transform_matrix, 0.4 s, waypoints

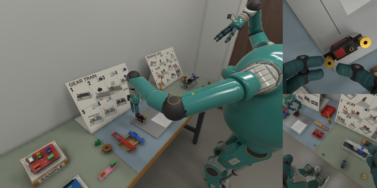R 287 -199 406, 45 44 -78, 61 -79 -9, 126, tips 0 -75 146, 12 74 147, -12 74 147. L 509 409 50, -1 -1 -100, -82 57 0, 18, tips 0 18 130, 12 -17 131, -12 -17 131. Base. Camera 31 897 589, 57 -64 -51, -76 -65 -2
right matrix: 0.654 0.608 0.450 0.287 0.430 -0.789 0.439 -0.199 0.622 -0.093 -0.778 0.406; gripper: 0.126; thumb: 0.000 -0.075 0.146; index: 0.012 0.074 0.147; middle: -0.012 0.074 0.147
left matrix: -0.572 -0.820 -0.009 0.509 -0.820 0.572 -0.007 0.409 0.011 0.003 -1.000 0.050; gripper: 0.018; thumb: 0.000 0.018 0.130; index: 0.012 -0.017 0.131; middle: -0.012 -0.017 0.131
base: 0.000 0.000 0.000

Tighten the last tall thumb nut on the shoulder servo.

right matrix: 0.654 0.607 0.450 0.287 0.430 -0.789 0.439 -0.199 0.622 -0.093 -0.778 0.406
left matrix: -0.577 -0.817 -0.009 0.509 -0.817 0.577 -0.007 0.409 0.011 0.003 -1.000 0.050; gripper: 0.008; thumb: 0.000 0.013 0.130; index: 0.012 -0.012 0.131; middle: -0.012 -0.012 0.131
